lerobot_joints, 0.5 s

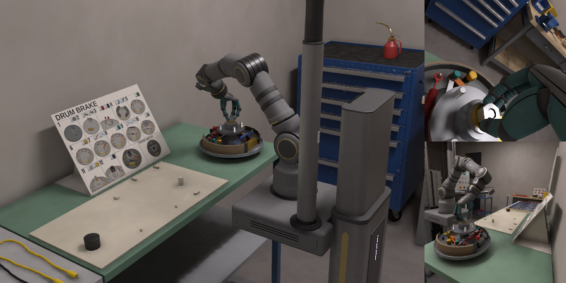R joints -1 32 -27 83 -25 70 100, 467 -248 1003, 0 0 -100, -39 -92 0, 16, tips 9 27 104, 21 52 105, 6 58 106. Torso joints 548. Base. Camera -597 1320 1689, 55 -74 -38, -81 -58 -3
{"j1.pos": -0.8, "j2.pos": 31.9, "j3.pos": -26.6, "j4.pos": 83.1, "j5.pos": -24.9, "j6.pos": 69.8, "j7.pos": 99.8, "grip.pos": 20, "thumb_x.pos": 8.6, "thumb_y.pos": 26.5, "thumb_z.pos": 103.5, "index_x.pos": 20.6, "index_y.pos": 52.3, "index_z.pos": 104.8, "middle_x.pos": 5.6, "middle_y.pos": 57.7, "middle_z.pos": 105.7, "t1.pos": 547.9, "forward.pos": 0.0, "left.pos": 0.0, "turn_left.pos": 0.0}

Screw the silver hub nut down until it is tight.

{"j1.pos": 1.9, "j2.pos": 41.0, "j3.pos": -28.1, "j4.pos": 69.4, "j5.pos": -16.5, "j6.pos": 85.8, "j7.pos": 111.2, "grip.pos": 0, "thumb_x.pos": 19.1, "thumb_y.pos": 57.8, "thumb_z.pos": 87.2, "index_x.pos": 17.5, "index_y.pos": 38.8, "index_z.pos": 99.7, "middle_x.pos": 4.6, "middle_y.pos": 37.5, "middle_z.pos": 96.2, "t1.pos": 548.0, "forward.pos": -0.1, "left.pos": 0.0, "turn_left.pos": 0.0}
